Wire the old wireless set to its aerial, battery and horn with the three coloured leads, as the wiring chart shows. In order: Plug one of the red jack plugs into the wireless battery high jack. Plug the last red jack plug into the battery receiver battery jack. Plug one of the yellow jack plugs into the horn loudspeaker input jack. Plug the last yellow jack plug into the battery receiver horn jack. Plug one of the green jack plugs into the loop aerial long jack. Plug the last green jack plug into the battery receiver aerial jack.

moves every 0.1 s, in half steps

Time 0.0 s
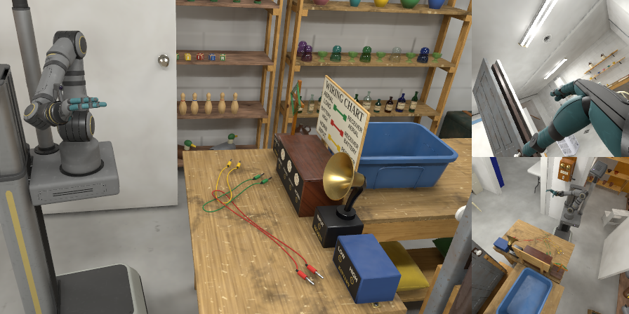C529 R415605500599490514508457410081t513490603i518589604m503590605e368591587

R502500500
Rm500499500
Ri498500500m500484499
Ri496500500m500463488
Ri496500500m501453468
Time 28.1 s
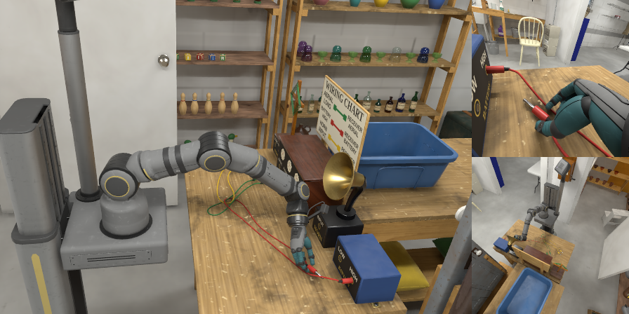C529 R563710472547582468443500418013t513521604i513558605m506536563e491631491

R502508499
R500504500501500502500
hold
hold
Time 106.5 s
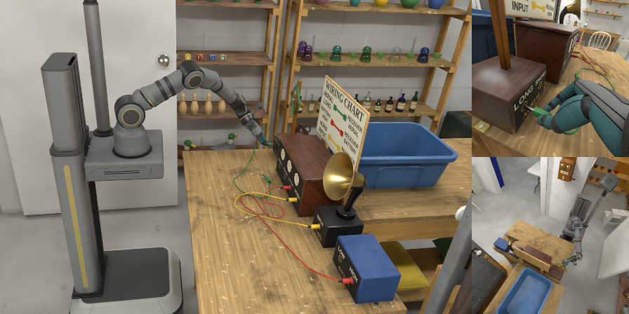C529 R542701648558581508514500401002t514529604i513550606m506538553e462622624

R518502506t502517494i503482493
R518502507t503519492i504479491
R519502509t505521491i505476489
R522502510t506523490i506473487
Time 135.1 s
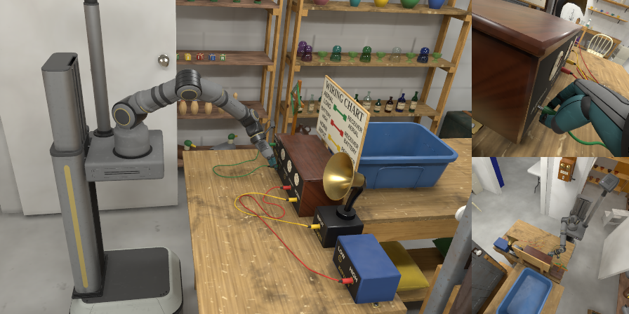C529 R548703601545589507516500401000t513533603i513549605m505538553e464620589

Rt500501500i500500501
Rt500499500i500501500
Rt501499500i500501499
Rt501499500i500500499
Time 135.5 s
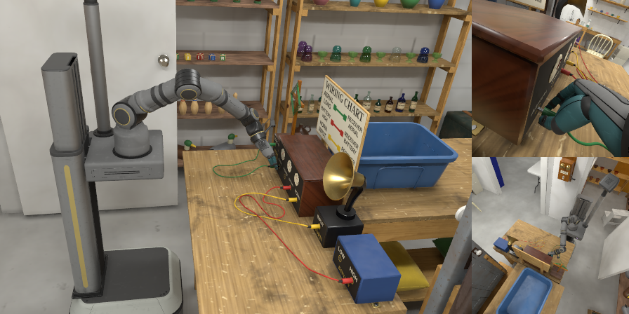C529 R548702601545589507516500401003t512530603i513554606m505538553e463619589

Rt501498499i500500499
Rt500493500i500504499m500498503
Rt500491501i500505500m500499503
Rt500493501m500500505
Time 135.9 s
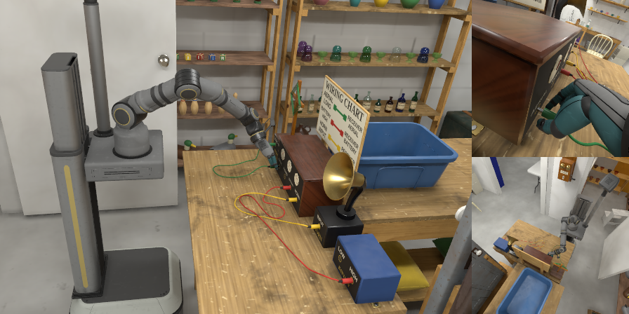C529 R548702601546589507516500401011t513523604i513558605m505537555e463619589

Ri500501500m500500505
Rm500500505
Ri500499500m500500502
Rm500500502
Rm500500502
R497498497499500498500
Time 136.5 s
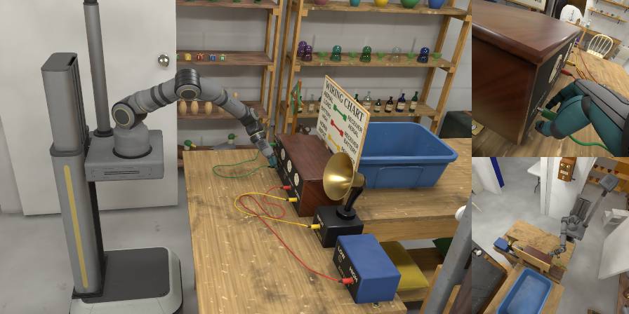C529 R548702601545589507516500401014t513521604i513558605m506537561e463619589

R488498497500500496500
R477498492502500490500m500500501
R467498490503500488500
R465500489503500486500
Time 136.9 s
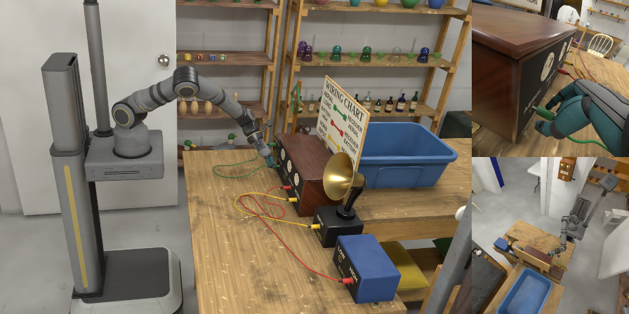C529 R545701600549587508516500401014t513521604i513558605m506537562e461617588

R467500490502500488500
R475500493501500491500
hold
hold
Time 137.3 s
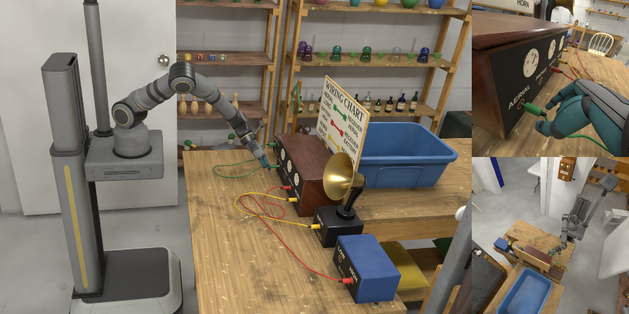C529 R540701599554583509516500401014t513521604i513558605m506537562e459613588

R499500498
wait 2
R500500500502500499500t500504500i500495500
hold
Ri500495500
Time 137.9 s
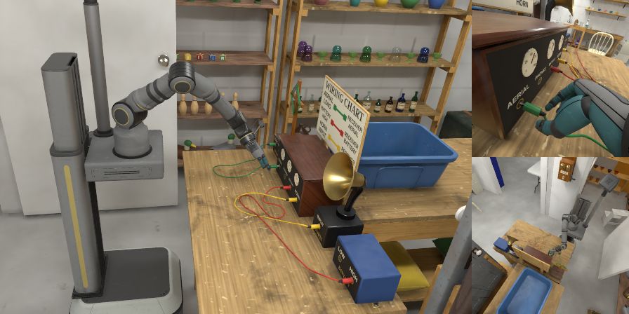C529 R540701599555583509516500401009t513524604i513555605m506537562e459613587

R501500497t500503501i501494500
Rt500503500i501495500
Rt500504500i501494500
Rt500505500i501494500
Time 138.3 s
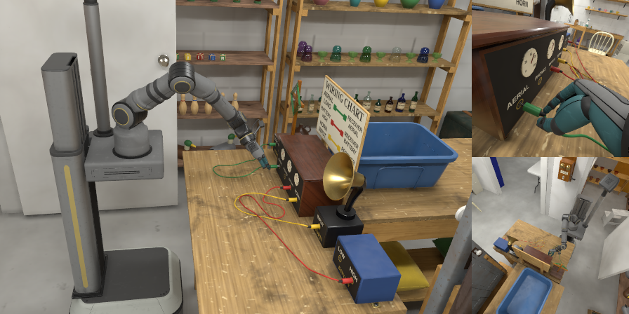C529 R540702599555583509516501401003t513527604i514549606m506537562e459613587

R500498500i500494500
Rt500505500i500497500
Rt500506499i500499499
R507500501t500507499i500499499
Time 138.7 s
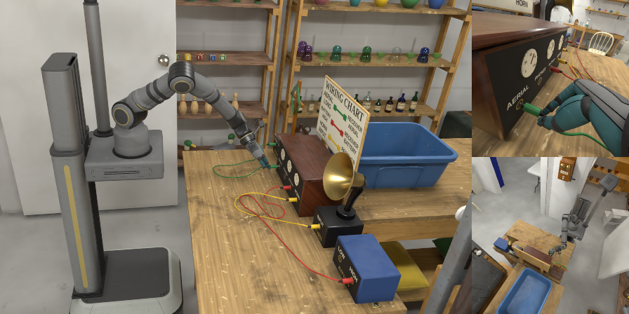C529 R540701599555583509516500401000t512529605i513547606m506537562e458613587

R512502502t500507499
R517502504t501507498i502490497
R518500507t503518493i504479491m500500498
R522500510t504527487i506470484m500500497
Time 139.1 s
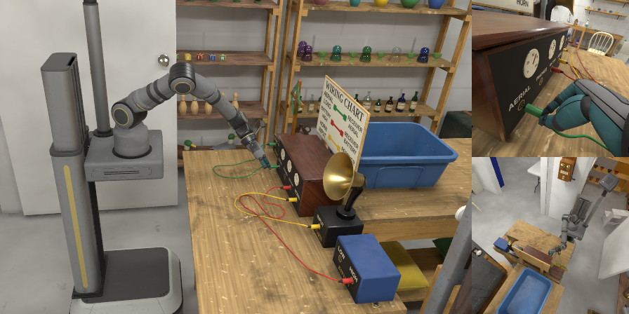C529 R541702599555583509516500401000t511531605i514545606m506537562e459614588

R526500515499500498500t505530485i507469482
R528502514m500500497
R525500513m500500497
R515498509
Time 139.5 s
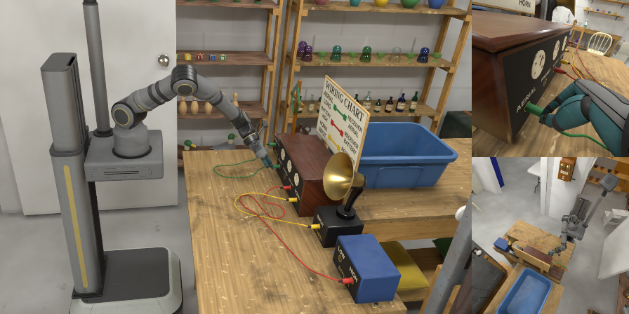C529 R544702600555583508515500401000t512533604i514545606m506537558e461616589

R508498508m500500497
R507498506
hold
Rm500500498
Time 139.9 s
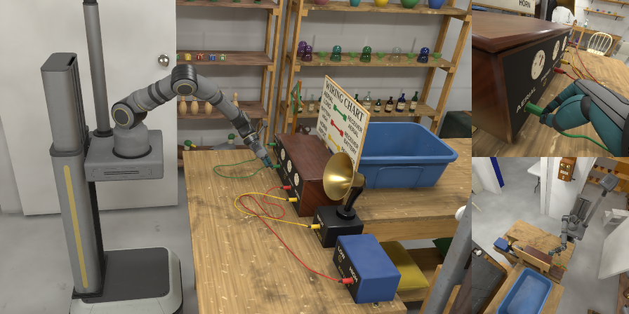C529 R544702600555583508515500401000t512533604i514545606m506537554e461616589

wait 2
Rt504524488i506472485
Rt502508496i502489495m500500503
Rt501489500i499511500m500500507
Rt501482500i499517499m500500508
Rt501480501i500518499m500498504
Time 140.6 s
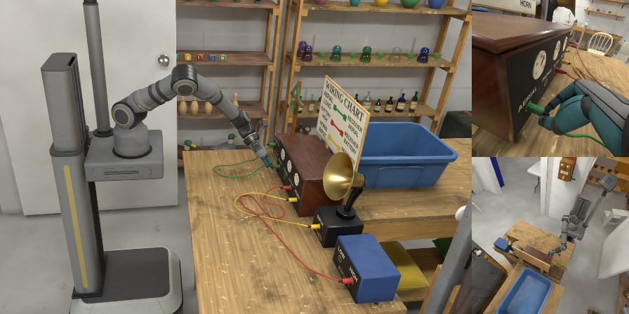C529 R544701600555583508515500401007t513526604i513554606m506537560e461616589

Rt500488500i500514498m500500502
Rt500496500i500505499
Ri500499500
R497498499
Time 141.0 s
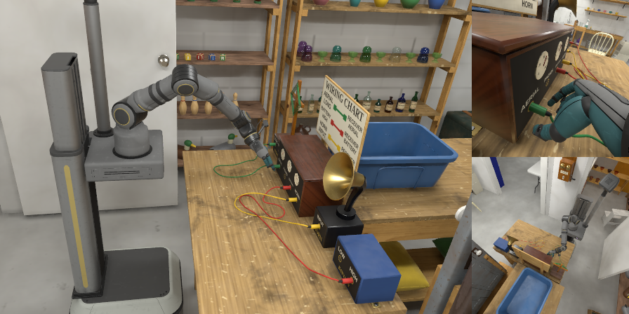C529 R545702601555583509516500401024t513514604i513565605m506536562e461616589

R496492500
R488482497e487486490
R479470496
R462456492
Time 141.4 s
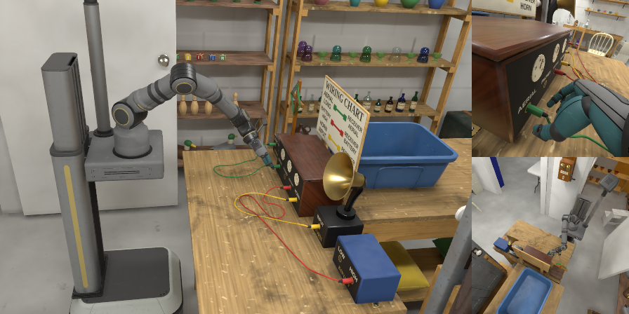C529 R543699600555583509516500401023t513515604i513563605m506536562e459614588

R444446491
R427436487
R418428485
R413424485
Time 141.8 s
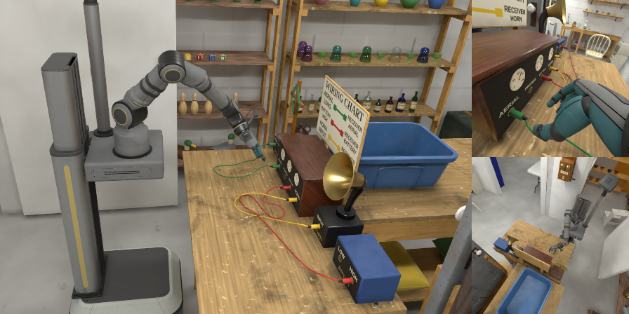C529 R532689599556583509516500401023t513515604i513563605m506537562e448603588

R411424483
R423434487
R439450489
R463468494
